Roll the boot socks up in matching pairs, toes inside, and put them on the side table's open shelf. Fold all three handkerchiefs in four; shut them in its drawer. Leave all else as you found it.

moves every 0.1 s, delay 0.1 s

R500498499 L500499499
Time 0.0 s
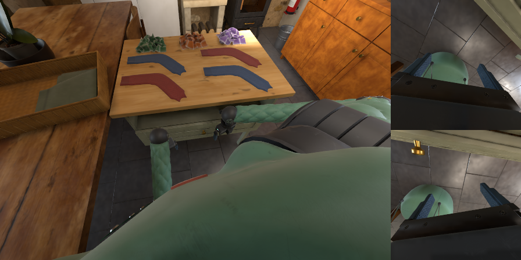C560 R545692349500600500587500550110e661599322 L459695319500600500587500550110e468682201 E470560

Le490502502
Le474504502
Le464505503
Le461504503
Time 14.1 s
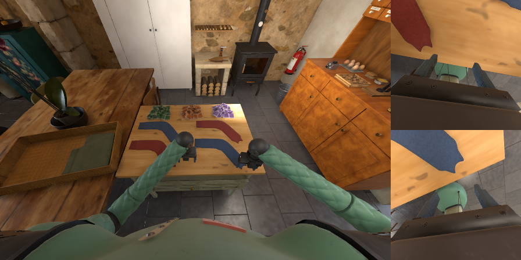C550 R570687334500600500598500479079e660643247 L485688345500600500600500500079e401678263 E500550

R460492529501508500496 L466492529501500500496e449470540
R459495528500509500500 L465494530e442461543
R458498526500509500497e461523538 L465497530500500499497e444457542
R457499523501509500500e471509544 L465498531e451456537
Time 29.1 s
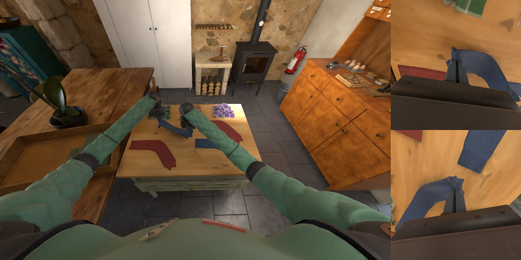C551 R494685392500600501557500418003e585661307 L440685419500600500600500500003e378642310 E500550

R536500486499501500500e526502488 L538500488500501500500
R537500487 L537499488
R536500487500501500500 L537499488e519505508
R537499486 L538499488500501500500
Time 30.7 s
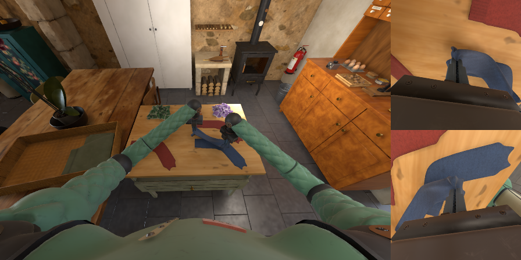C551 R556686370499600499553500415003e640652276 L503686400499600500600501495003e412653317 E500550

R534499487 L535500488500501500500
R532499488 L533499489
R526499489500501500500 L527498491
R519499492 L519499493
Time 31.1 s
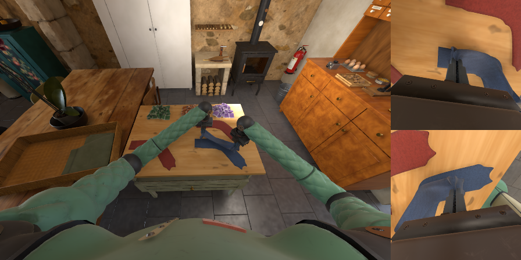C551 R570686365500600500552500415003e649647267 L518686396499600500600501494003e422654318 E500550

R510498495 L511499496
R504498498 L504499498
R501499499
hold
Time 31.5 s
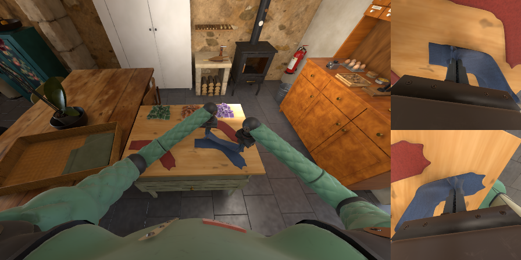C551 R574686363500600500552500414003e651646265 L522686394499600500600501494003e424655318 E500550

hold
R499498499
hold
R498498499 L498498498
R497498498 L497498498
hold
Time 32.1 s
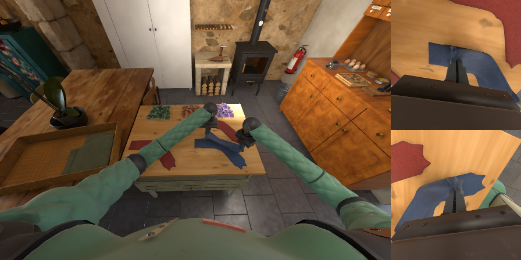C551 R574686363500600500552500414003e651646265 L522686394499600500600501494003e424655318 E500550

hold
L499499499
hold
hold
hold
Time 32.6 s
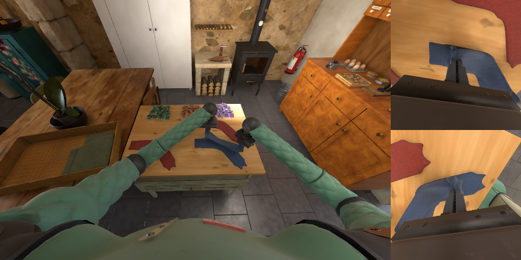C551 R573686363500600500552500414003e651646265 L522686394499600500600501494003e424655317 E500550

R498498498 L498498498
R497498496 L497498496
R495499492 L495499492
R494499489 L494499488
R492499486e501500498 L492499485
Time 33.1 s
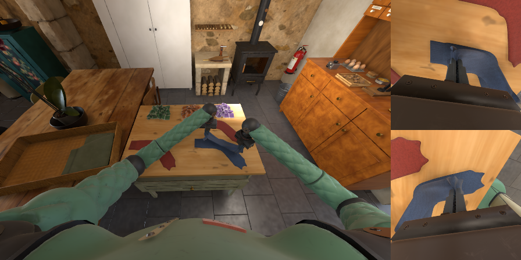C551 R572686360500600500552500414003e651646263 L520686391499600500600501494003e422656315 E500550

R492500485 L491500484
R492502486 L492502485
R493504487 L493504488
R495507491 L493507492
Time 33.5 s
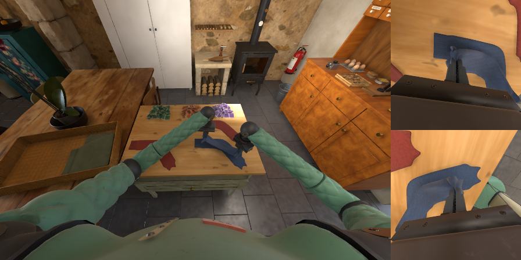C551 R569688355500600500552500414003e652647261 L517688386499600500600501494003e418658312 E500550

R497509495 L495509495
R498511498 L497511499
R500513500 L499513502e501499502
R502515502 L500515504
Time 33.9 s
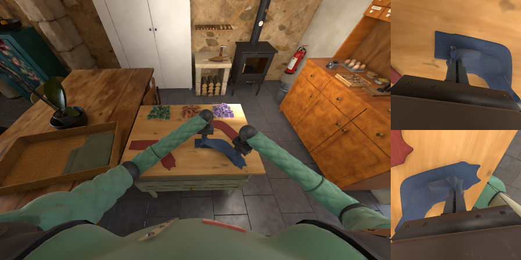C551 R569692354500600500552500414003e651648260 L516692385499600500600501494003e417659310 E500550

R502516504 L501515504
R502516504 L501516504
R502515503 L501516504
R502514503 L501514503
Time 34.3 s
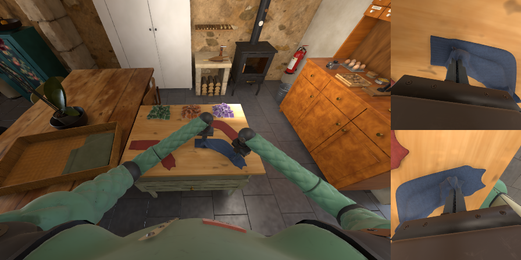C551 R570699356500600499552500414003e650649259 L517700387499600500600501494003e418660310 E500550

R501512503 L501511502
R500507502 L500507502
R499503501 L500504501
R499500500
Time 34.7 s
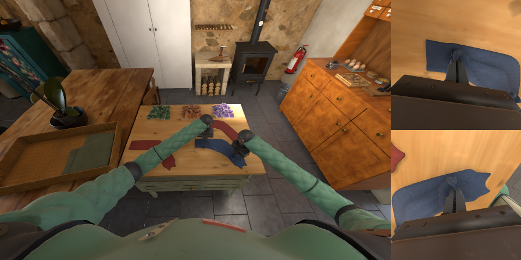C551 R570704357500600499551500414003e649650259 L517705388499600500600501494003e419660310 E500550

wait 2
R499499499 L499499499
hold
R500499498500500500510 L498499499500501500510
R501499497500500500506 L497499499500501500506
R501499496500500500514 L495499499500500500514
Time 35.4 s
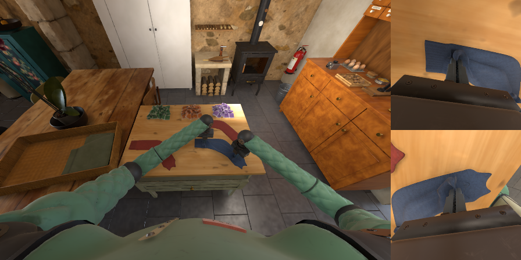C551 R571705357500600500552500414003e649650258 L517705388499600500600501494003e419660310 E500550

R502499495 L494499499
R502498494500500500518 L494498500501500499518
R502498494 L494498500
R502499494500500500509 L494499499500500500508
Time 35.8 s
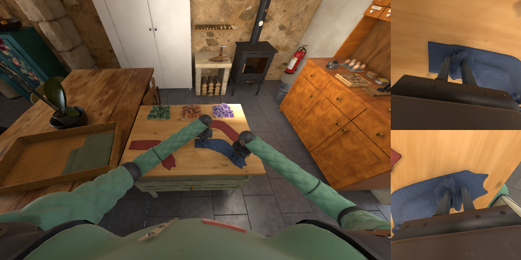C551 R571705355499600500552500414026e650649257 L515705389500600500600500493026e417660309 E500550

R502500494 L494499499
R502499495500500499508 L494499499500500500509
R502499495 L494500500
R502499495500500500509 L494500500500500500509
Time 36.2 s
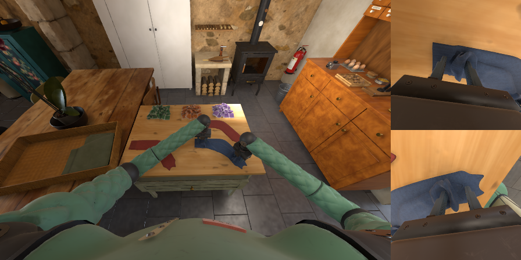C551 R573705353500600499552500414043e652649255 L513705389500600501600500493043e415660308 E500550

R502500495 L493500499
R502499495 L494500499
hold
hold
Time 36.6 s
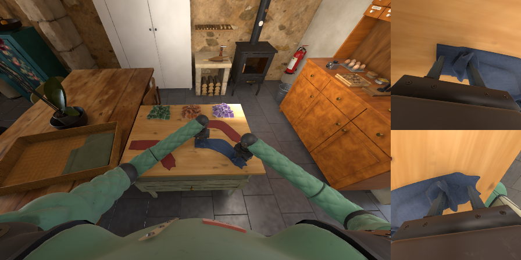C551 R574705351500600499552500414052e653648253 L511706389500600500600500493052e414660308 E500550

hold
hold
R499499499501500500500
hold
R499500499502500501500
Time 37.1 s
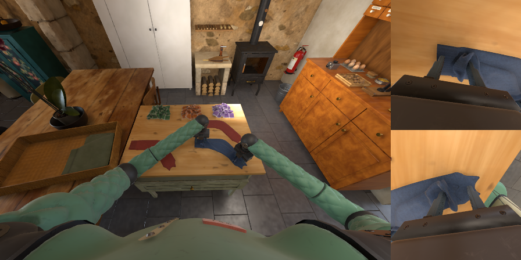C551 R574706351500600500552500414052e653648253 L511706389500600500600500493052e414660308 E500550

R499500500502500501500
R500501499502500501500
R500501499
R499502499
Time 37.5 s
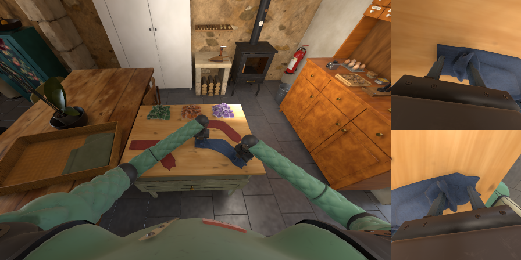C551 R574706352498600503552503414052e654648251 L511706389500600500600500493052e414660308 E500550

R499502500
R500502499
R499498499
R499498499
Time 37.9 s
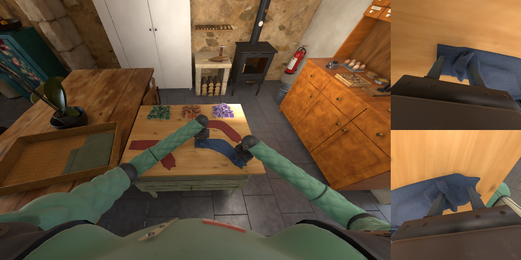C550 R574707352498600503552504414052e654648252 L511706389500600500600500493052e414660308 E500550

hold
hold
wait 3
R500500499
R499501500501499500493
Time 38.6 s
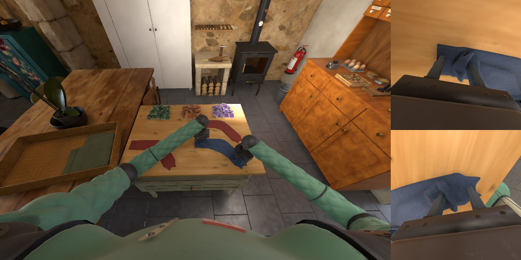C550 R574707352498600503552504414052e653648251 L511706389500600500600500493052e414660308 E500550

R498500501
R498500501500500500485
R498500502
R498500502501500500490
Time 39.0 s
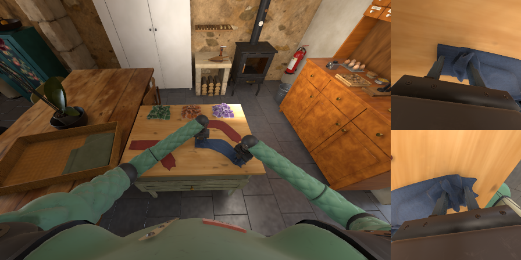C550 R573707353497600503552504415037e653648252 L511706389500600500600500493052e414660308 E500550

R497501502501500500490
R497501502500500500495
R497501502
R498501502501500500493
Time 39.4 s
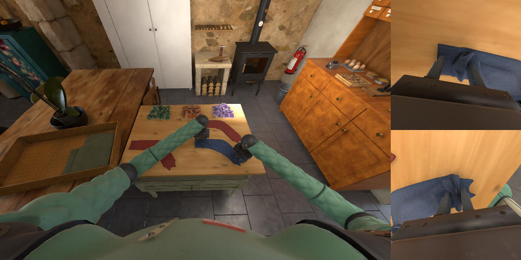C550 R573707354497600504552505415022e653649252 L511706389500600500600500493052e414660308 E500550

R497501502
R497501502501501500493
R497501503
R497501502
